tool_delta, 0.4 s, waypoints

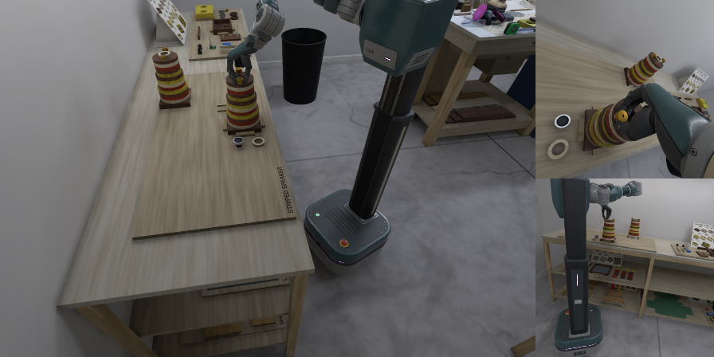R -103 487 978, -1 100 1, -93 -2 38, 16, tips 15 31 124, 24 63 125, 6 61 125, -10 40 64, -21 39 58. Base. Camera 1584, -1 71 70, 100 1 0

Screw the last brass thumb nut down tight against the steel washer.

R501500500500499529485t502526490i498488496m499488494r500500495l501500496 B500500500
